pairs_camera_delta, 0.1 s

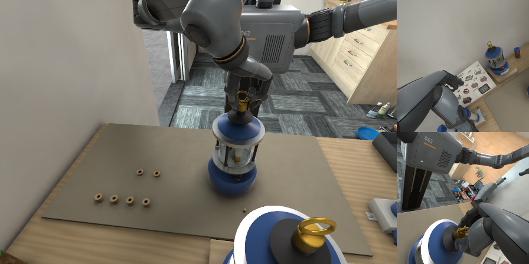R 107 -68 464, 2 75 66, 89 -31 33, 21, tips 17 28 123, 25 66 124, 6 66 124, -13 40 66. L 410 -207 320, 2 74 67, 8 -67 74, 96, tips 17 13 122, 29 -106 123, 6 -107 125, -18 -107 121. Base. Camera 562, -2 -75 -66

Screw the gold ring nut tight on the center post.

R: position x=-1 y=+0 z=+2 rotation rx=+0.0 ry=-0.4 rz=+0.2 grip=+3 thumb thumb_x=+0 thumb_y=-3 thumb_z=+0 index index_x=+0 index_y=+1 index_z=+1 middle middle_x=+0 middle_y=+1 middle_z=+1 ring ring_x=+0 ring_y=+0 ring_z=+1 | L: position x=-1 y=-2 z=+1 rotation rx=-0.1 ry=+0.0 rz=+0.0 | base forward=+0 left=+0 turn_left=+0.0
